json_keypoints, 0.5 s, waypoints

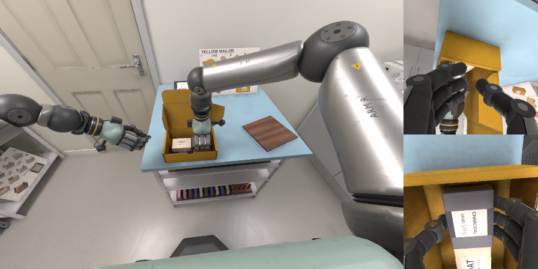R 546 -48 57, -1 -1 -100, -100 2 0, 54, tips 0 -37 145, 23 35 147, 0 35 147, -23 35 147. L 520 190 136, 24 -68 -70, 94 33 0, 13, tips 0 16 145, 23 -15 147, 0 -14 147, -23 -15 147. Base. Head -6 47. Camera 135 -6 549, 68 -7 -73, -10 -99 0
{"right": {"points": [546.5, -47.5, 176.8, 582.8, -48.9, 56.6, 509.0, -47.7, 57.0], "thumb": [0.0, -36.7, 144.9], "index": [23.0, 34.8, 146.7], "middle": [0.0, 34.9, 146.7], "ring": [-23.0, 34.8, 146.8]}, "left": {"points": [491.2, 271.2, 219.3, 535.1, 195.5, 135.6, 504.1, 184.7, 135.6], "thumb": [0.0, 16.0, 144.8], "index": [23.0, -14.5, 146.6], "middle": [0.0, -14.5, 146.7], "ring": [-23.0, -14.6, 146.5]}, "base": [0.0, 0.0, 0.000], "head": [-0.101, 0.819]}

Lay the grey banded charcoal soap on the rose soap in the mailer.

{"right": {"points": [546.3, -47.7, 168.7, 585.6, -49.0, 48.7, 506.5, -47.6, 48.8], "thumb": [0.0, -39.8, 144.9], "index": [23.0, 37.3, 146.7], "middle": [0.0, 37.3, 146.7], "ring": [-23.0, 37.3, 146.8]}, "left": {"points": [490.5, 271.4, 219.7, 534.4, 195.8, 135.9, 503.4, 184.9, 135.9], "thumb": [0.0, 15.8, 145.0], "index": [23.0, -14.4, 146.6], "middle": [0.0, -14.3, 146.8], "ring": [-23.0, -14.9, 146.7]}, "base": [-0.1, 0.1, 0.000]}
